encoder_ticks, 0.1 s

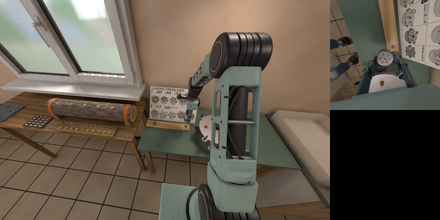R joints -4 36 0 101 1 43 -90, 535 35 196, 1 1 -100, 100 5 1, 52. Torso joints 440. Base. Camera 1 144 798, 70 7 -71, 11 -99 0
2003,2455,2045,3194,2056,2538,1029,52,440,0,0,2048

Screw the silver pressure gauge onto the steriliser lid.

2097,2419,2102,3224,2005,2550,792,43,440,0,0,2048
